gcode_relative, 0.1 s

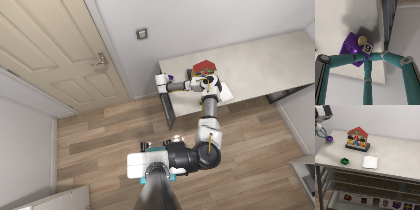R 709 -155 53, 51 -26 -82, 46 89 0, 0, tips 0 -7 199, 3 4 199, -5 4 199. Base. Camera 35 -8 1154, 36 -3 -93, -9 -100 0

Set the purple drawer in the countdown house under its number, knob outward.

G91 G1 X-12.5 Y-23.6 Z9.8 A0.2 B-0.1 C0.8 S16.3
